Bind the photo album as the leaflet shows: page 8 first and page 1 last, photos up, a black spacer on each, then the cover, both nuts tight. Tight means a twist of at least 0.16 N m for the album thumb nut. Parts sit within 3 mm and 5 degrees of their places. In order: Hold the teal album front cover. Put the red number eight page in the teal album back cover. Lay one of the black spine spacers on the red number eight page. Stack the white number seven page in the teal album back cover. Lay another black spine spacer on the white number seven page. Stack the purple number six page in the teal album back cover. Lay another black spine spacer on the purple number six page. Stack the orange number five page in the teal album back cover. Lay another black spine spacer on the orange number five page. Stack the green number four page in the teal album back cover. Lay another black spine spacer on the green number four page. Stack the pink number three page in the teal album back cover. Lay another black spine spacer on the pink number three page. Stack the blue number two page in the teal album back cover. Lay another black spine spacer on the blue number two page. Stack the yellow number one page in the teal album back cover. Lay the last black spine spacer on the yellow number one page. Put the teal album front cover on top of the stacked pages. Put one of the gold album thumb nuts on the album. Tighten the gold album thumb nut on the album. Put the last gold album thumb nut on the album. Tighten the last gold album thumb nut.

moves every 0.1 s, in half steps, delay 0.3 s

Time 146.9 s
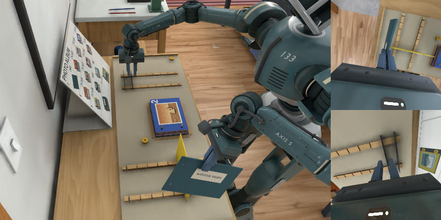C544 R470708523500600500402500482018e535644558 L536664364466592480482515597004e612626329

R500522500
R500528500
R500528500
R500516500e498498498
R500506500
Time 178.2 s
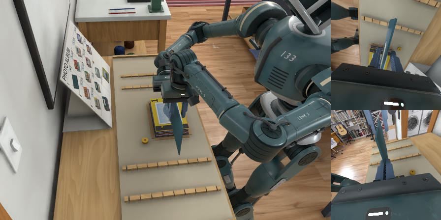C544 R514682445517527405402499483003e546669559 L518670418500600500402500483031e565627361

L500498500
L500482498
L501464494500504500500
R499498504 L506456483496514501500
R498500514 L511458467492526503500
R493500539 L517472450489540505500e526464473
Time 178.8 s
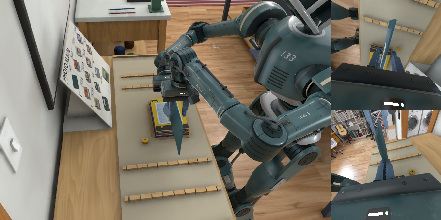C544 R514682445517527405402499483003e546669559 L519666418500600500401500484031e565625361

R487500565500500498500 L521492436485552504500e540470457
R488502573501502490500 L524504431483558504500e540488457
R492506570505502478500 L522508428483558504500
R496508560509502465500 L522506426483558504500
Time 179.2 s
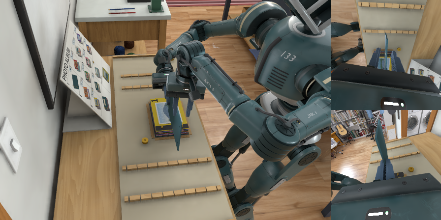C544 R512682453517527405402500483003e549668564 L522660407496600492401497513031e571619355

R499510548512502453500 L522506428481560504500
R500512542514504445500 L522508428481560505500
R501512538514504441500 L522508430483560504500
R501514536514504441500 L522506430483560504500
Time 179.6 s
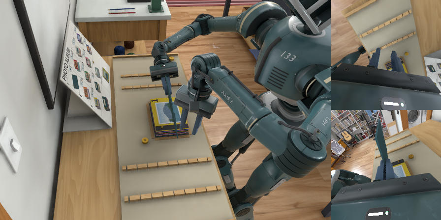C544 R512684467522528407405526486003e553663570 L527661391487598483417499556031e582621344

R499514538516504442500 L522506428483560506500
R497512538516504440500 L519506434483558506500e582510463
R495512536516504440500 L518506440483552504500
R493512535516504440500 L515504452488542502500
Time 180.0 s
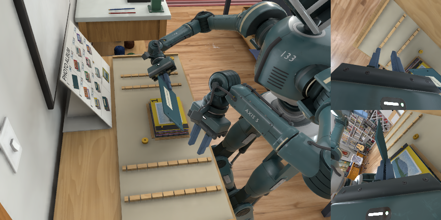C544 R512687475531527409425566494003e552661571 L532663376475595479450506586031e598624334

R491514535516506442500 L511504467492530501500
R491516535514504443500 L504502482496516501500
R490516531513504447500
R491522521509504461500
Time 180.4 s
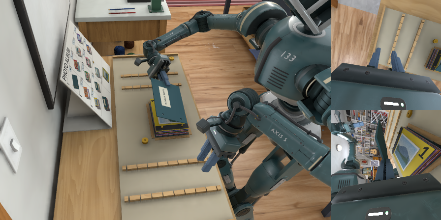C544 R510690484539522410463593506003e551661570 L536664365467592480480514597031e611626330

R494526515507502475500
R499526508504500486500
R500522500
R500514500
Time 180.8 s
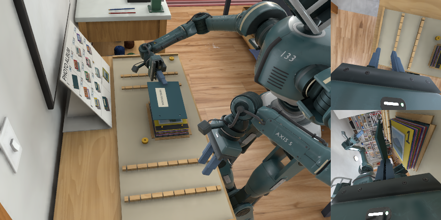C544 R508695489542516411494599515003e549663567 L536664364466592480482515597031e613626329

R500504500
hold
hold
hold
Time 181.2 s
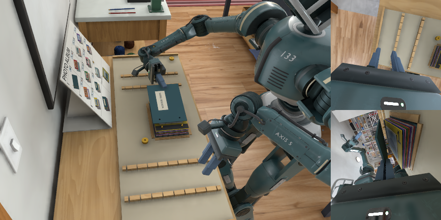C544 R508698489543515411496599515003e549664566 L536664364466592480482514597031e612626329

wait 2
R505500493
R508500483
R513500476500502500500
R516504474
R513508482
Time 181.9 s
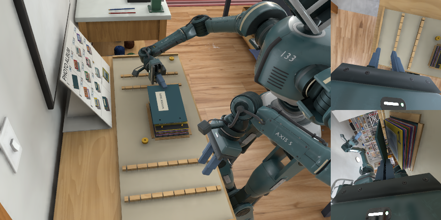C544 R509698487543515411496599515003e549664566 L536664364466592480482514597031e612626329

R507512491
R503514496
R500514500
R500508500500500502500
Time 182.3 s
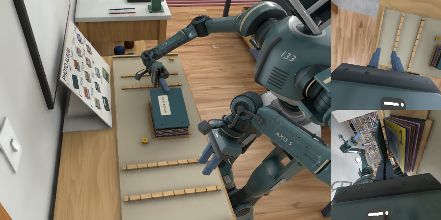C544 R512699483542516411496599515003e550665566 L536664364466592480482514597031e612626329

R500504500
hold
R500500500
hold
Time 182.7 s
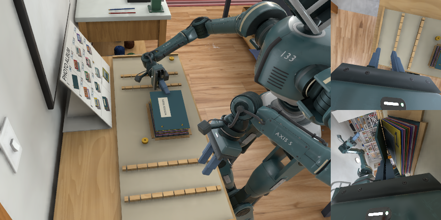C544 R512701483542516410495599515003e550666565 L536664364466592480482514597031e612626329

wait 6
R500500500498500500525
hold
hold
hold
hold
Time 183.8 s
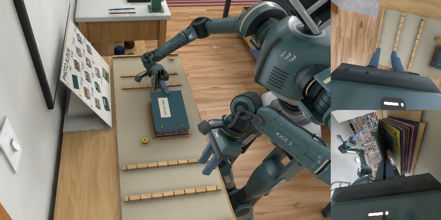C544 R512702483542515410495599515012e550666565 L536664364466592480482514597031e612626329

hold
R500500502
R498498512
R494494525
R493480535
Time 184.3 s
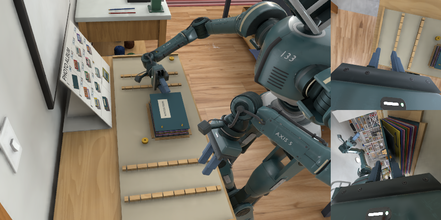C544 R512702483542515410495599514028e550667565 L536664364466592480482514597031e612626329

R493466537500500502516e503472521
R493456523499494510500
R495454505497486520500
R496466485493476533500 L500500498
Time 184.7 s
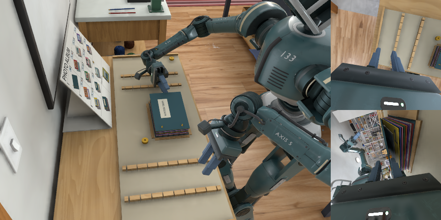C544 R511698489541515410495599514028e551663569 L536664364466592480482514597031e612626329

R494484469490470545500
R493498461489464553500
R494508457490462559500
R492510455490462559500
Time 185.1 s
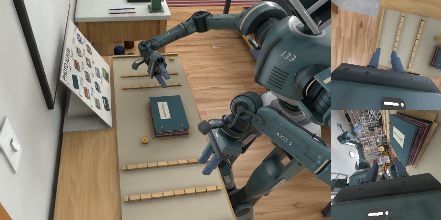C544 R509690489549521416474596509044e546661565 L536664364466592480482515597031e613626329

R490510456488460559500
R490512456488460559500
R488512454490460561500
R486510454490462561500
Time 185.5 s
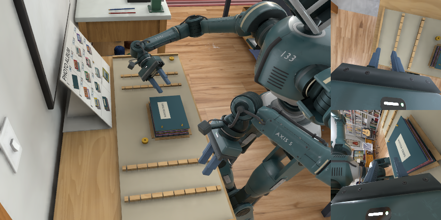C544 R508692479559539429435575488044e538662554 L536664364466592480482515597031e613626329

R486510454488462561500
R486510456488458559500
R486508456490456555500
R486508454491452549500
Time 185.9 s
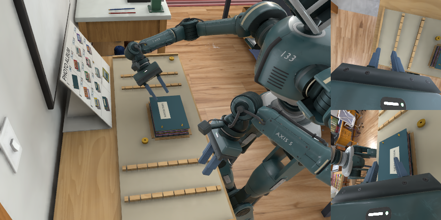C544 R505694469555561443417538460044e533660546 L536664364466592480482515597031e613626329

R486508456494444542500
R486508458497440538500
R488508458499438534500
R487508460501436534500
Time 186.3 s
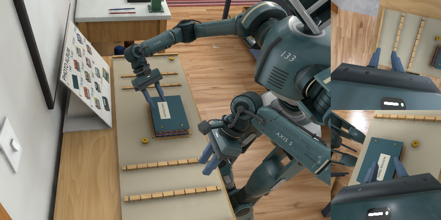C544 R502696459546577456429502430044e528658534 L536664364466592480482515597031e613626329

R485506460501436534500
R486506458502436533500
R484506457502436533500
R482506457501436534500
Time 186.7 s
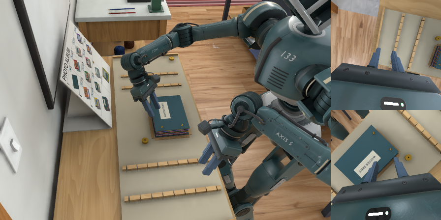C544 R499698450540589477472488405044e524652518 L536664364466592480482515597031e613626329

R482506455501436534500
R482506453501436534500
R482506455500440532500
R485518464500452526500
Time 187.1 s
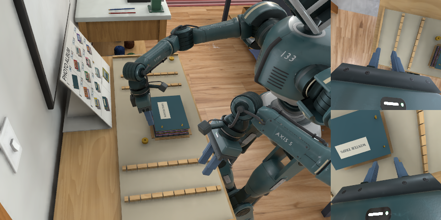C544 R495700441523597494524489404044e523647504 L536664364466592480482515597031e613626329

R489532474502464518500
R494542487501480510500
R497542495
R498526500
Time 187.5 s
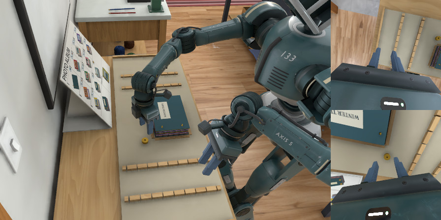C544 R491703432502600501562499422044e525646497 L536664364466592480482515597031e613626329

R500510500
hold
R502500500
hold
